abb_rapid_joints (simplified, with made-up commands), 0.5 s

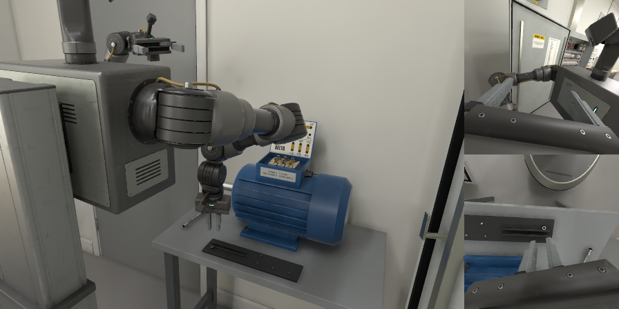R joints 80 13 -119 114 -63 -28 166, 396 -106 103, 12 5 -99, -37 93 0, 19. L joints 72 29 -24 116 -58 44 -89, 370 61 673, -46 -89 -7, -88 46 -6, 110. Torso joints 779. Base. Camera -394 -632 701, 81 47 -33, 51 -86 2
T_ROB_R: MoveAbsJ [80.1,13.3,-118.6,114.0,-63.2,-28.1,166.1], v10, fine, tool0;
T_ROB_R: g_MoveTo 19.3;
T_ROB_L: MoveAbsJ [72.1,29.1,-23.8,115.7,-57.9,44.3,-88.7], v10, fine, tool0;
T_ROB_L: g_MoveTo 110.0;
Set_torso [778.8];
Set_base [0.0,0.0,0.0];

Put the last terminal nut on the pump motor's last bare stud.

T_ROB_R: MoveAbsJ [75.5,10.7,-118.6,103.9,-62.3,-21.2,170.5], v100, fine, tool0;
T_ROB_L: MoveAbsJ [71.9,29.1,-23.8,115.8,-57.9,44.3,-88.8], v10, fine, tool0;
Set_torso [779.9];
